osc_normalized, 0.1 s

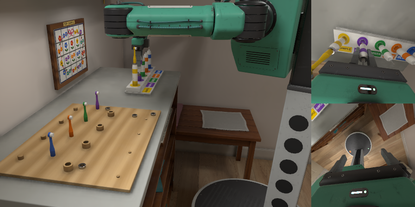R 302 -158 336, 0 0 -100, 0 -100 0, 110. L 588 109 116, 1 0 -100, 38 -92 0, 23. Base. Camera -154 1152 426, 49 -79 -38, -85 -53 2

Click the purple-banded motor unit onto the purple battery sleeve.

[0.000, 0.000, 0.000, 0.000, 0.000, 0.000, -1.00, 0.000, 0.001, -0.008, 0.000, 0.000, 0.000, 1.00, 0.000, 0.000, 0.000]
